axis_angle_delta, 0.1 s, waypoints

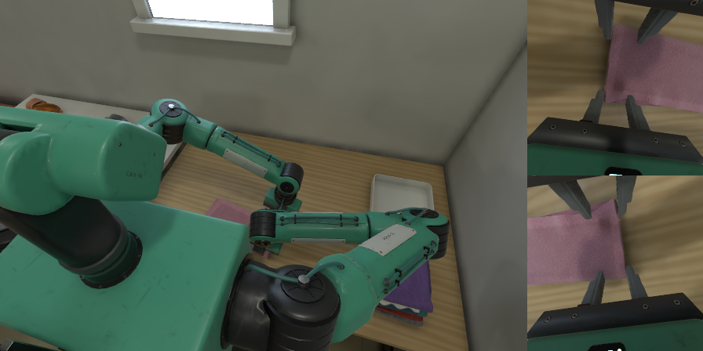R 333 -107 44, 19 9 -98, -13 -98 -12, 37. L 434 -123 45, -16 16 -97, 19 97 13, 38. Base. Camera -28 -255 871, 60 22 -77, 28 -96 -5

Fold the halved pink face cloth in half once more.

right position: -0.1 -0.1 -1.6; rotation: -0.10 0.72 0.69 0.4
left position: -0.6 0.0 -1.5; rotation: -0.39 -0.43 0.81 0.6
base: 0.0 0.0 0.0
